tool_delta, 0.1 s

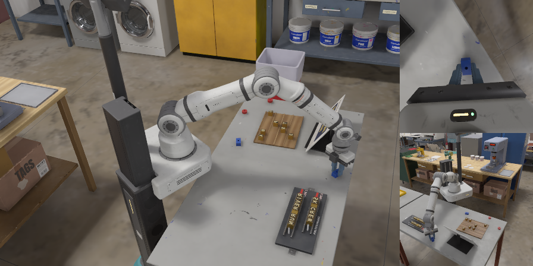R 475 1221 1250, 1 100 -1, 56 -1 -83, 22. Base. Camera 1244, -5 61 79, 100 9 0

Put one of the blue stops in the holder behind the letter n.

R500500496500500500490 B500500500
